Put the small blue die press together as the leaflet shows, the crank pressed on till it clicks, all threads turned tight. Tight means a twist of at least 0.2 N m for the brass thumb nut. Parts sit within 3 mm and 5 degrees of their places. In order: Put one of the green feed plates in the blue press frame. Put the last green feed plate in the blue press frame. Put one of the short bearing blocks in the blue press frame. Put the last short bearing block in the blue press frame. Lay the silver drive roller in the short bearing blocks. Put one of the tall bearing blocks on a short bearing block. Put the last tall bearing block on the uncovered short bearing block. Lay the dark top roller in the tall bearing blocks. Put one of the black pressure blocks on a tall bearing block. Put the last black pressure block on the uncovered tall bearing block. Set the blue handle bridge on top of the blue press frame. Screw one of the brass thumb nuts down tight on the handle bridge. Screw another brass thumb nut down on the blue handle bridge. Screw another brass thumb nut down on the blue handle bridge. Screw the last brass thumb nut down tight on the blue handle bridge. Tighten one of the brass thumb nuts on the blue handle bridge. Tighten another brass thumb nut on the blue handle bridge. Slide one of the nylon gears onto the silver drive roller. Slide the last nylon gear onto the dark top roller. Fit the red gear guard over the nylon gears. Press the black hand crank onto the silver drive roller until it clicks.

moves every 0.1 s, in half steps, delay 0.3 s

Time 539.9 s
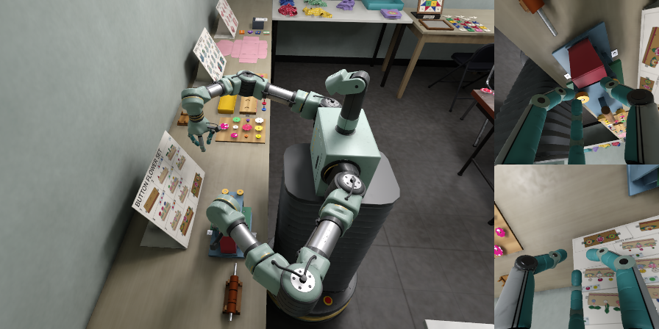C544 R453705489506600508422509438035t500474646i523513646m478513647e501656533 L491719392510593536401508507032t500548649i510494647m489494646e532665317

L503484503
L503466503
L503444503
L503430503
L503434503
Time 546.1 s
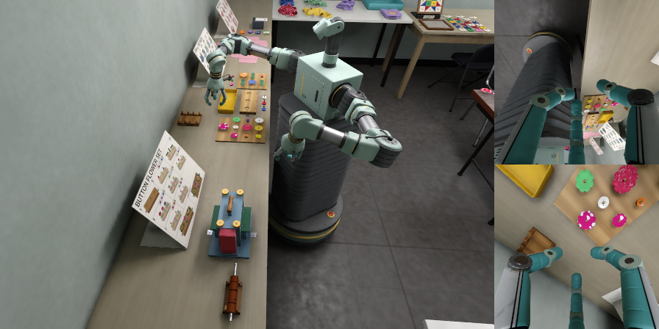C544 R457714591490599504517506402050t500467646i529517646m472516647e485662656 L542704473490593537411508456029t500543647i510494647m489494646e615660430

R494530627497464503500
R495532628497464503500
R495532628497464503500
R495532628497464503500
R494530627496462505500
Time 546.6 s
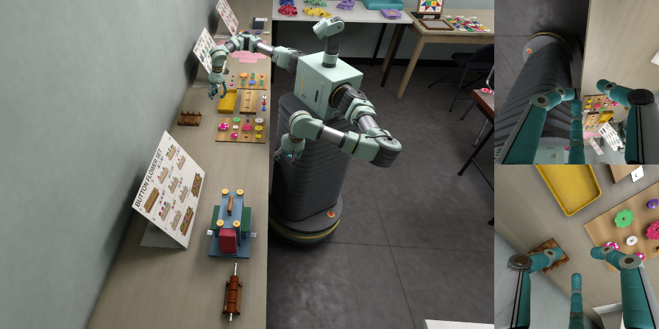C544 R455722619488599498544504410050t500467646i529517646m472516647e501668680 L542704473490593536411508456029t500543647i510494647m489494646e615660430

R494530627495462503500
R494530627496464502500
R494530627496464502500
R494532627496464502500
R494532627496462502500
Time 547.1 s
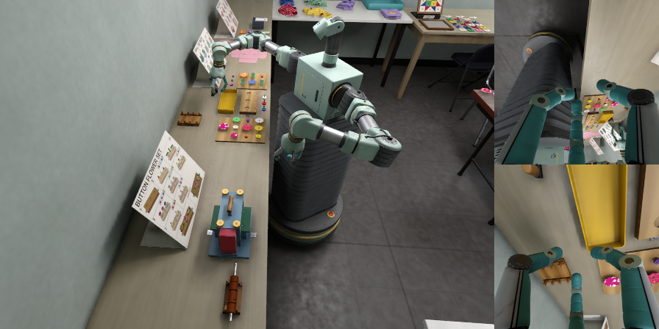C544 R453730651487599490569502428050t500467646i529517646m472516647e521673696 L542704473490593536411508456029t500543647i510494647m489494646e615660430

R494532627496462502500
R493530624497464503500
R495534612497466503500
R497536595499472502500
R499536560500480500500
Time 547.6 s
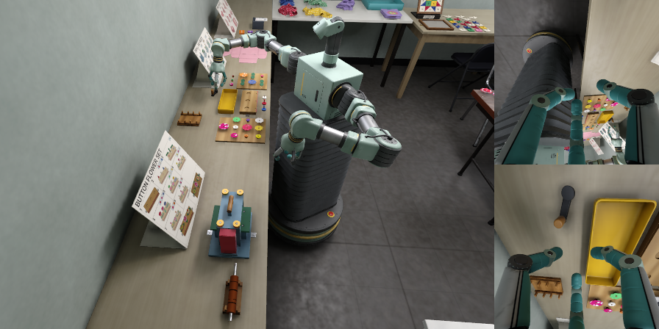C544 R451737676490598484585500448050t500467646i529517646m472516647e526674699 L542704473490593536411508456029t500543647i510494647m489494646e614660430

R499532528
R502520507
R503508500
hold
hold
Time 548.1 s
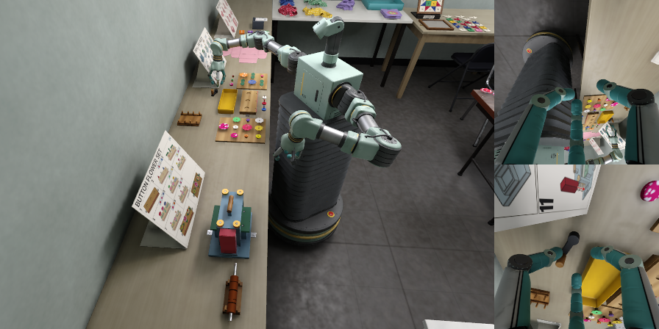C544 R450746695493598481594499465050t500467646i529517646m472516647e523675697 L542704473490593536411508456029t500543647i510494647m489494646e614660430

hold
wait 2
R503496497 L503498500
R502494494
hold
hold
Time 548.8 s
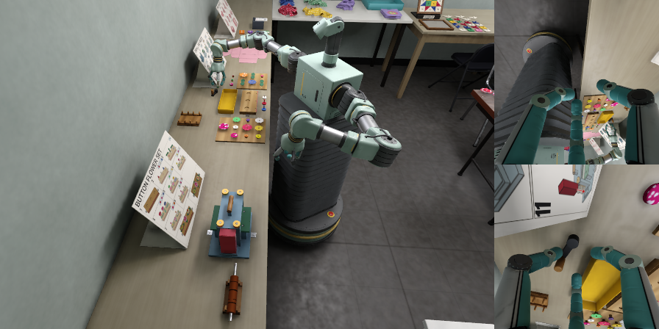C544 R450747695493598481594500465050t500467646i529517646m472516647e523675697 L542704473490593536411508456029t500543647i510494647m489494646e614660430

hold
Rt500492500i495497500m505497500
Rt500490500i496498501m504498501
hold
Ri496498501m504498501
hold
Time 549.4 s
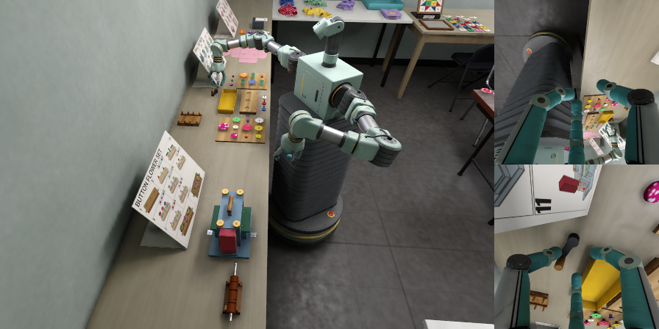C544 R450747694493598481594500465050t500463647i527516646m473515647e523675698 L542704473490593536411508456029t500543647i510494647m489494646e614660430

Ri496498501m504498501
Ri496498501m504498501
Ri496498501m504498501
Ri496497500m505497499
Ri495497500m506496499
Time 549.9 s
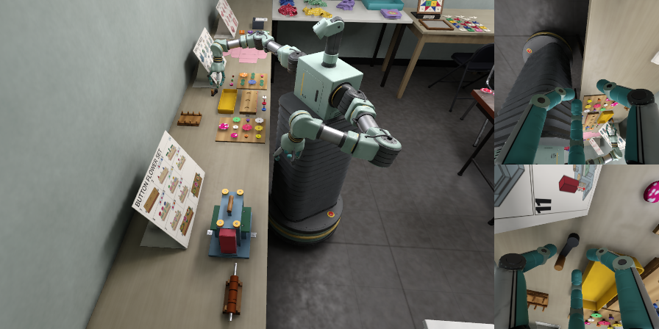C544 R450747694493598481594500465046t500457646i522513648m479512649e523675698 L542704473490593536411508456029t500543647i510494647m489494646e614660430

Ri495497499m506496498
Ri494497499m506497499
Ri494496498m505497498
R503500500m504498499
R506516500499504502500i497498499
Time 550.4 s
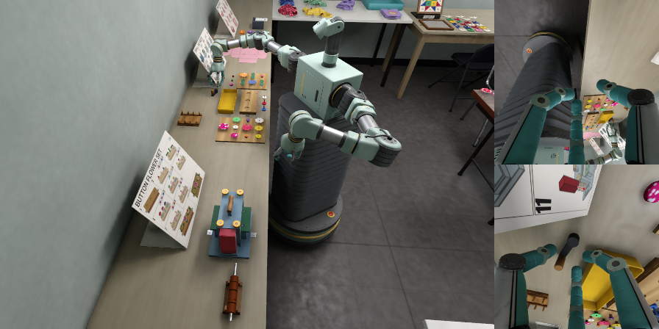C544 R450747694493598481594500465035t500457646i515509648m486508648e523675698 L542704473490593536411508456029t500543647i510494647m489494646e614660430

R507534501499506502500
R507548501
R504548501
R503538500
R503524500
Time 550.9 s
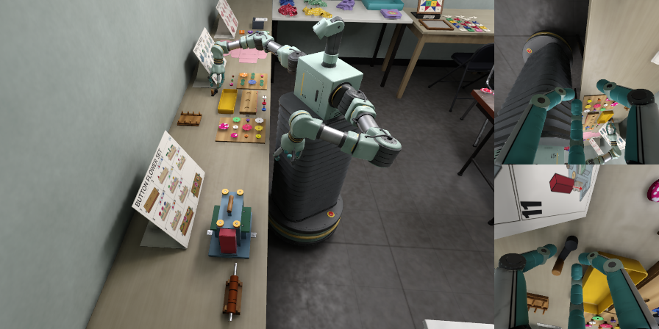C544 R451752694492598481593500463028t500457646i510506647m490506647e523675697 L542704473490593536411508456029t500543647i510494647m489494646e614660430

hold
hold
hold
Rt500504500i496498500m503498500
Rt500505500m504498500
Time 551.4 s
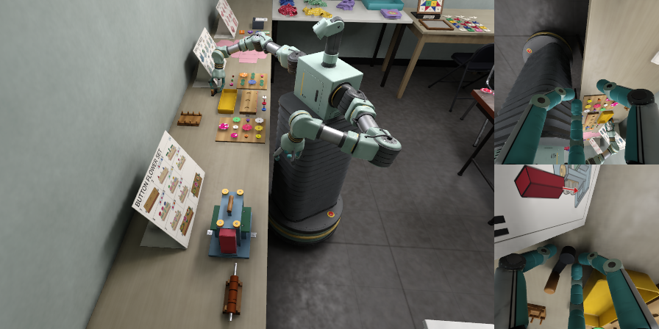C544 R451758694492598480593500463028t500457646i510506647m490506647e521676696 L542704473490593536411508456029t500543647i510494647m489494646e614660430

Ri496498500m504497500
Rt500505500i495497500m504497500
Rt500505500m504498500
Rt500505500
Rt500505500
Rt500501500i496498498m504499498
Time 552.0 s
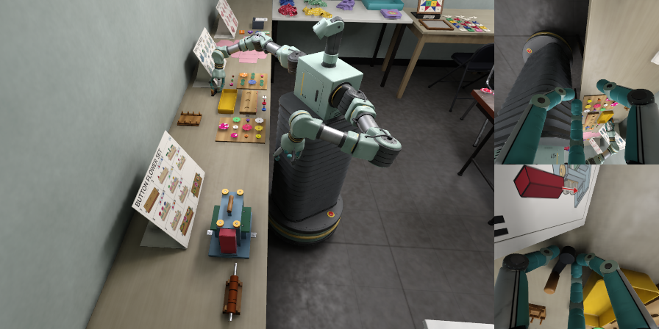C544 R451758694492598481593500463019t500463647i507503648m493503647e521676696 L542704473490593536411508456029t500543647i510494647m489494646e614660430

Rt500507498i488494493m512494493
Rt500513495i480489486m520489486
Rt500518493i475487481m524487481
Rt500517494m524488482
Rt500517494
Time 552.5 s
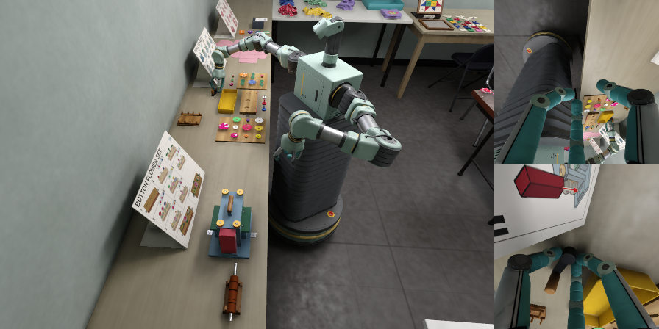C544 R451758694492598481593500463014t500467647i506502648m494502648e521676696 L542704473490593536411508456029t500543647i510494647m489494646e614660430

hold
Ri478488483
hold
R503494500
R503478500
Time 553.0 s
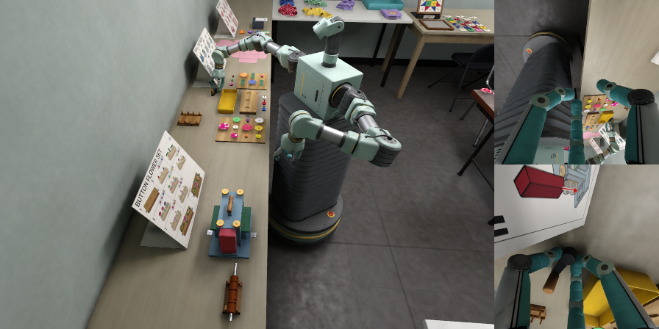C544 R451758694492598481593500463011t500467646i503501646m496501646e521676696 L542704473490593536411508456029t500543647i510494647m489494646e614660430

R503460500
R501440498
R501426498
R501416498
R503414500
R503428500
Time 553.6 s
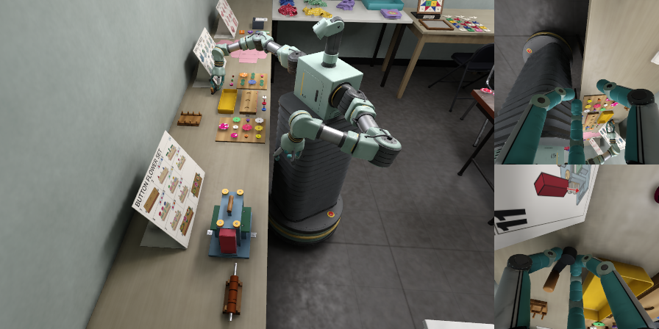C544 R451751694492598481593500463011t500467646i504501646m496501646e524675698 L542704473490593536411508456029t500543647i510494647m489494646e614660430

R504448498
R501472498
R501486498
hold
hold
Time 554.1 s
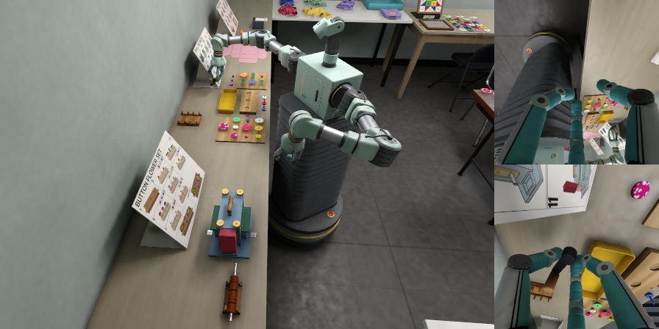C544 R451737694492598481593500463011t500467646i504501646m496501646e526673699 L542704473490593536411508456029t500543647i510494647m489494646e614660430

hold
B501505497
B504512491
B506522484
B509531478
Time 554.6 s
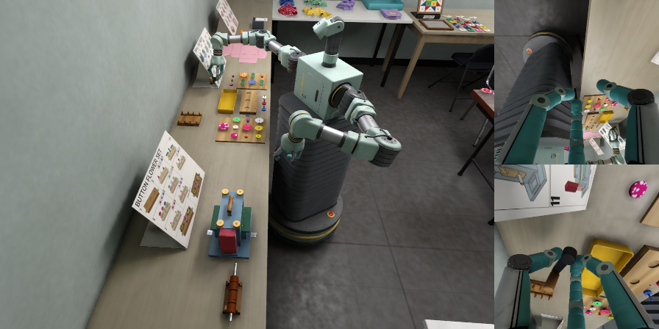C544 R451736694492598480593500463011t500467646i503501646m496501646e526673698 L542704473490593536411508456029t500543647i510494647m489494646e614660429

B512539472
B514546467
B516553462
B518558458
B520562455
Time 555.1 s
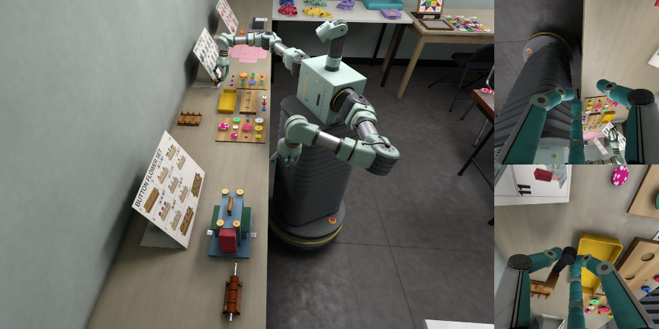C544 R461736691491598481590500457011t500467646i503501646m496501646e536673691 L538704464493593537408508461029t500543647i510494647m489494646e608660416

B521565453
B522567451
B522568451
B522568452
B521566453
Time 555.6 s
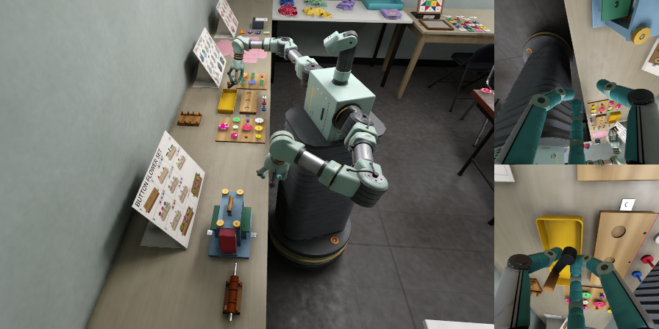C544 R485736679488598483582500443011t500467646i503501646m496501646e559673667 L526704443498593538403508476029t500543647i510494647m489494646e587660385

B520562455
B518557458
B516552462
B514546467
B512539472
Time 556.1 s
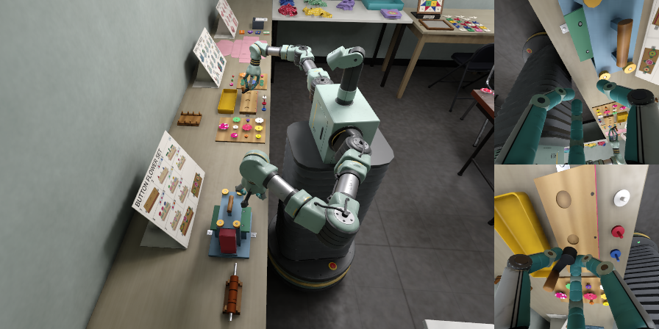C544 R509735660485598485571500430011t500467646i503501646m496501646e579673636 L508704421505593537401508494029t500543647i510494647m489494646e557660354

B509530478
B507522484
B504513491
hold
hold
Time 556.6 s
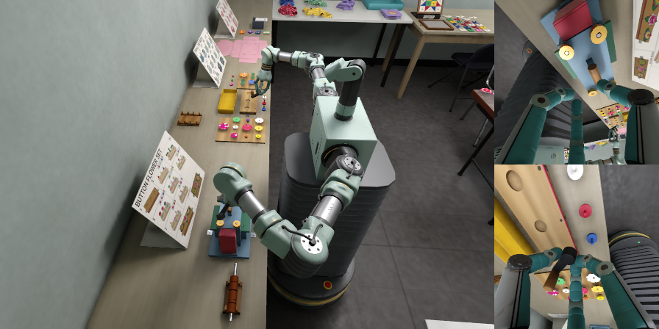C544 R523735646483598487562500422011t500467646i503501646m496501646e591673613 L493705408510592537400508506029t500543647i510494647m489494646e534660335

hold
hold
hold
hold
hold
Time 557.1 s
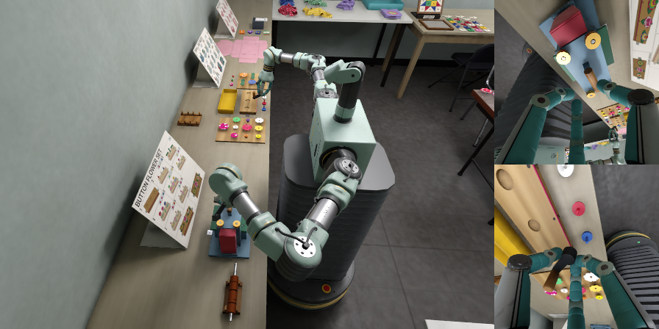C544 R525736646483598487561500421011t500467646i503501646m496501646e591673611 L492704408510593536401508507029t500543647i510494647m489494646e532660334

hold
hold
B500502499
B498511493
B497524483
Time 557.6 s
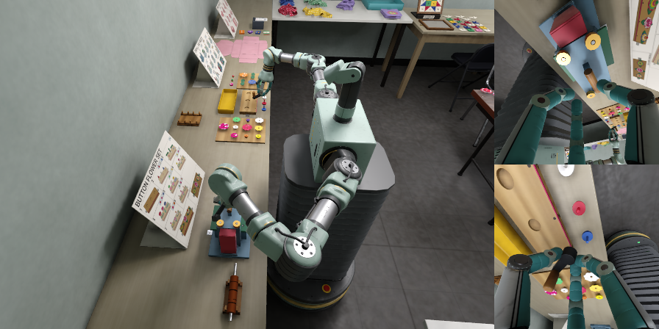C544 R524736645483598487561500421011t500467646i503501646m496501646e591673611 L492704408510593536401508507029t500543647i510494647m489494646e532660334

B495538473
B494549466
B493557460
B493561457
B493561457
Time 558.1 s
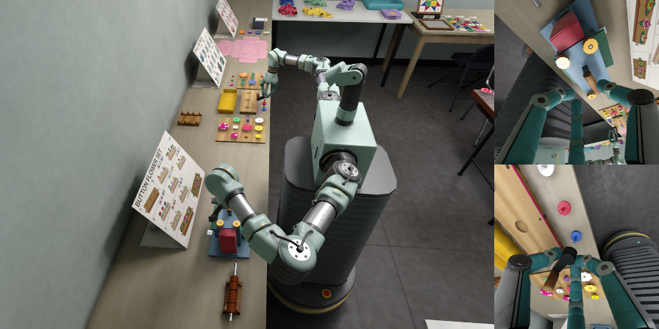C544 R535736638483598488557500418011t500467646i503501646m496501646e603673596 L489704403512593535401508512029t500543647i510494647m489494646e525661324

B494558459
B494551464
B495540471
B496527481
B498513491
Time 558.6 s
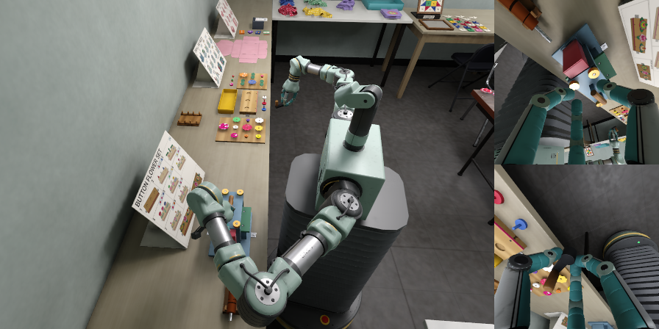C544 R562735612481598491543500410011t500467646i503501646m496501646e622673563 L481704387517593534404508527029t500543647i510494647m489494646e504660306

hold
hold
hold
hold
hold
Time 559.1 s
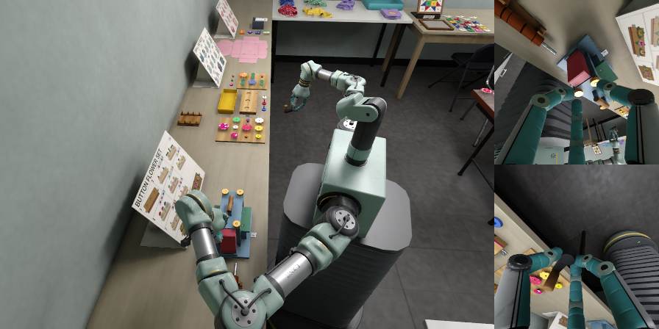C544 R570735603481598492539501408011t500467646i503501646m496501646e626673554 L478704382519593533406508532029t500543647i510494647m489494646e498660302

hold
hold
hold
R497480492501504498500
R488462477502508494500
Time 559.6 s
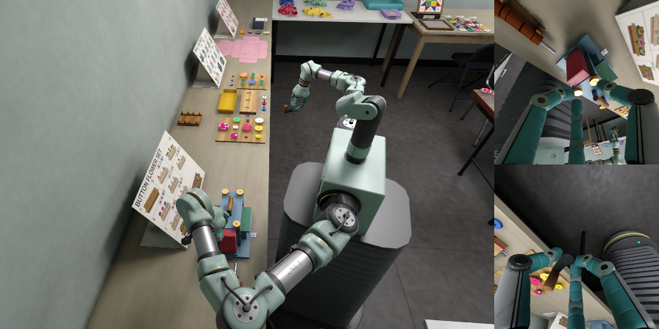C544 R570735604481598492539500408011t500467646i503501646m496501646e626673554 L478704382519593533405508532029t500543647i510494647m489494646e499660301

R469462444505520485500
R450480414507532477500
R434496393508540470500
R428502388508542467500
R427504386505544467500
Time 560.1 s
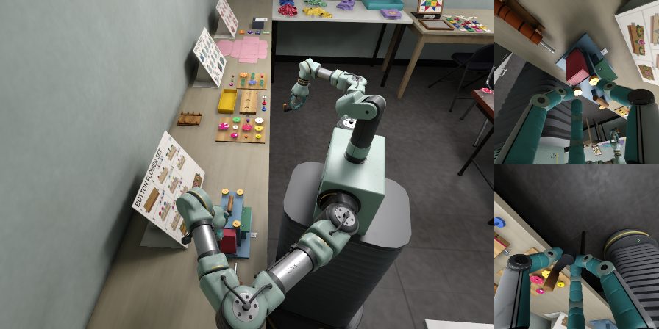C544 R567731599485599495532500405011t500467646i503501646m496501646e627673554 L478704383519593532406508532029t500543647i510494647m489494646e499660301

R429504386503544466500
R429504386500544466500 L503498497
R429504386498544466500e378508516
R428504388495546466500e373504509
R430504389492546467500
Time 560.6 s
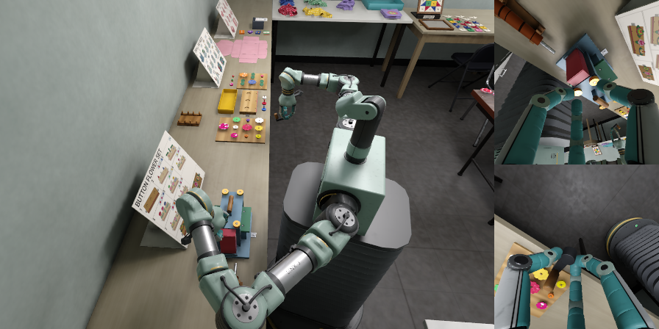C544 R553732577508600501503500400011t500467646i503501646m496501646e617674557 L478704383519593532406508532029t500543647i510494647m489494646e499660301

R430504389489544467500
R431504390488544468500
R431506390485544468500
R431506390484544470500
R431506390481544473500
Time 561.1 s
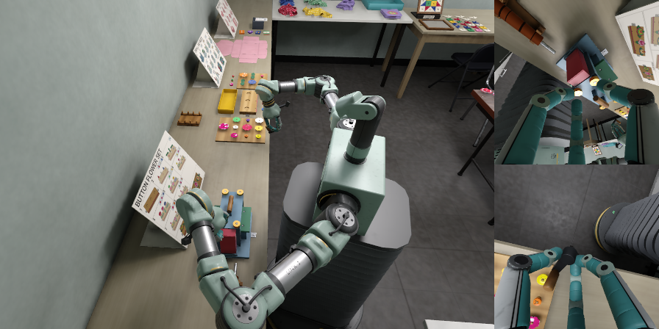C544 R536734549534593488466500406011t500467646i503501646m496501646e584676557 L478704383519593533406508532029t500543647i510494647m489494646e499660301

R432506389480544475500
R434506390477544475500
R433506391476544476500
R434506393474544478500
R435506391473544479500
